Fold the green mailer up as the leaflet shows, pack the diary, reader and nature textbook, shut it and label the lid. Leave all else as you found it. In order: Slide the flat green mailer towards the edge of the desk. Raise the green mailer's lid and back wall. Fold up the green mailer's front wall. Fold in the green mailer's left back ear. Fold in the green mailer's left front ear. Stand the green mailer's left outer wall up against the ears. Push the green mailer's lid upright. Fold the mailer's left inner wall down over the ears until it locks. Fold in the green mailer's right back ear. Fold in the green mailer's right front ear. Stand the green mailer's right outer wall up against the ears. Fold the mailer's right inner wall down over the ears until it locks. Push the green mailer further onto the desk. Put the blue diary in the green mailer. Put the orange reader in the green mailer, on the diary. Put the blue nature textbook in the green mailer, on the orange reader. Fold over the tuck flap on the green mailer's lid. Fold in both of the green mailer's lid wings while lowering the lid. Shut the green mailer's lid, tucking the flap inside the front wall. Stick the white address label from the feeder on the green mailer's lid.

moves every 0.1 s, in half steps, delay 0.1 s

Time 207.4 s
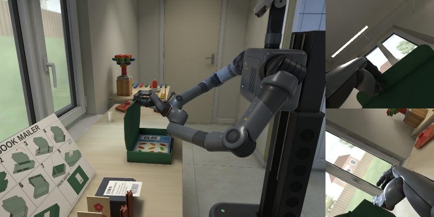C517 R469589569425478438436503577028t517524624i525569625m506569624r485569621e591562615 L470572505401512510512599499000t517461622i524444625m506444624r487443622e567585424

L497538500502498524500
L492540501502500517500
L487538500502500511500t502490496i499512495m500508496
L487536500501500506500
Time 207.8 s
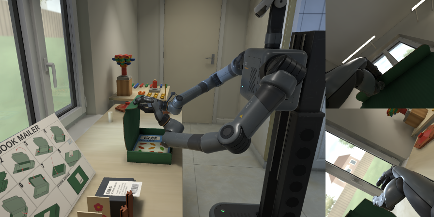C517 R470589569425478438436503577028t517524624i525569625m506569624r485569621e591562615 L470576505401493510493600500000t517458622i524444625m506443625r487443621e564584428

L489526502r500505498
L492520501m500508497r500504498
L494516501500498497500i499511496
hold
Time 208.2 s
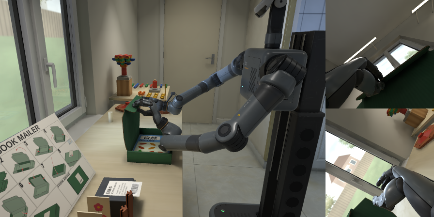C517 R470589569425478438436503577028t517524624i525569625m506569624r485569621e591562615 L469579505401490510490600500000t517460622i524444624m506444625r487445620e562583431

hold
L498506499499500494500t501494498i500506498m500504498r500501499
L503498500500500490500t500501500i500501500m500501500r500501500
L507490500500500487500i500499500m500499500r500499500
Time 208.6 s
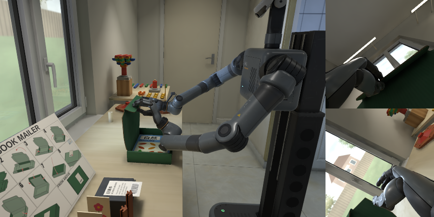C517 R469589569425478438436503577028t517524624i525569625m506569624r485569621e591562615 L470578505401493510493600500000t517460622i524443625m506443625r487444620e563584430

L511482498500500487500t500502500i500499500m500498500r500498500
L514476498500498487500t500502500i500498499m500498499r500498500
L518474496500498487500t500503500i500498499m500498499r500498500
L534470495500500490500t500510500i501491499m500491499r499492500
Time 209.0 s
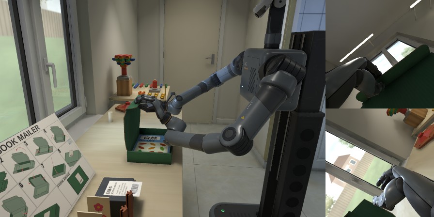C517 R469589569425478438436503577028t517524624i525569625m506569624r485569621e591562615 L472575505400501510501600499004t517462622i525441625m506441625r486441621e565585426

L545470494500500493500t500512501i501490500m500490500r499490500
L545474494501498496500r499490500
L536480495500498497500t500506501r500495500
L518488499r500499500
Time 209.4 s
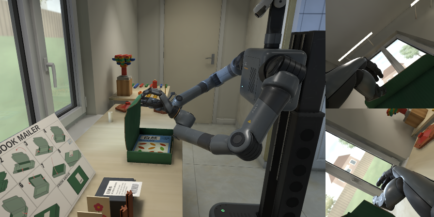C517 R469589569425478438436503577028t517524624i525569625m506569624r485569621e592562615 L481569504401507510507600499025t517473623i525431624m506431625r485431621e571587421

hold
Lt500501500
hold
L501500498501500498500
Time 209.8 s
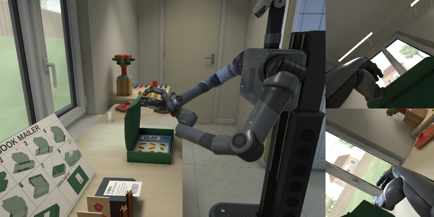C517 R469589569425478438436503577028t517524624i525569625m506569624r485569621e591562615 L483568504401507509507600499028t517475624i526431624m506431625r485431621e572587420

L505500496499500492500
L506502495498498483500
L510502490497496475500e522510494
L513502490497494468500e528514499
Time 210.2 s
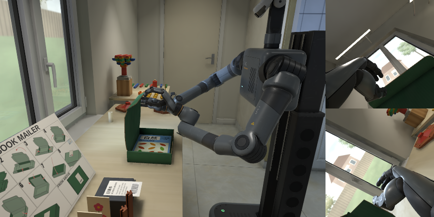C517 R469589569425478438436503577028t517524624i525569625m506569624r485569621e591562615 L484569503402516508516599498028t517475624i526431624m506431625r485431621e574588419

L512500487497494465500
L512500487497496465500
L510502487497500465500
L505502486497502465500
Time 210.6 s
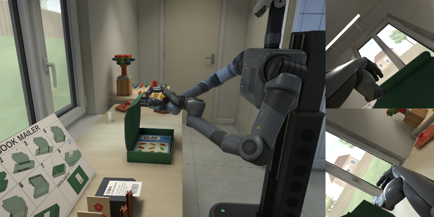C517 R469589569425478438436503577028t517524624i525569625m506569624r485569621e591562615 L487570500409542505542591496028t517475624i526431624m506431625r485431621e581591420

L504502485499502464500
L505502484501504466500
L505502484501508466500e495496494
L500502483504510465500e487490488
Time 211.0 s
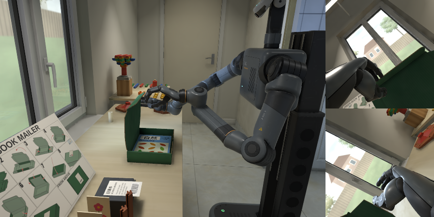C517 R469589569425478438436503577028t517524624i525569625m506569624r485569621e591562615 L488571497426567508567574493028t517475624i526431624m506431625r485431621e583593420

L499504482505512466500
L499504482507514468500
L499506482510516470500
L499506482513518472500
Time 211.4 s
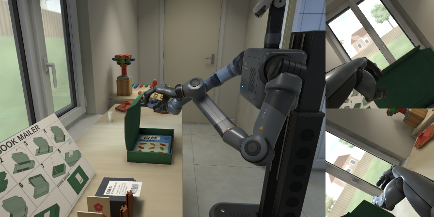C517 R469589569425478438436503577028t517524624i525569625m506569624r485569621e591562615 L489573494444581518580558489028t517475624i526431624m506431625r485431621e581591418

L498506479515518474500
L497506478518518476500
L496508479522518481500
L497508480526516489500
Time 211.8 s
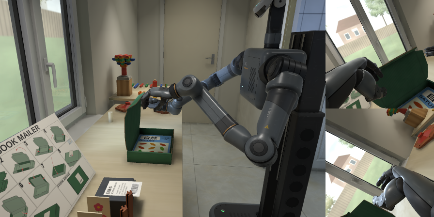C517 R469589569425478438436503577028t517524624i525569625m506569624r485569621e591562615 L489575489465586537589543483028t517475624i526431624m506431625r485431621e582587410

L497508480531514496500
L496510479533514500500
L496512479532512504500
L496510482532510507500
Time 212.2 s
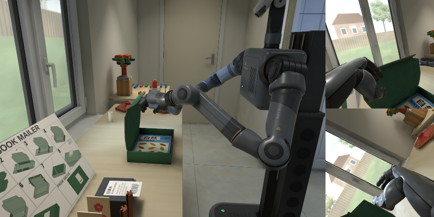C517 R469589569425478438436503577028t517524624i525569625m506569624r485569621e591562615 L488576486471577557588546484028t517475624i526431624m506431625r485431621e588587405

L496510482534508508500
L495510484536508509500
L495512486534510511500
L495510486533510513500
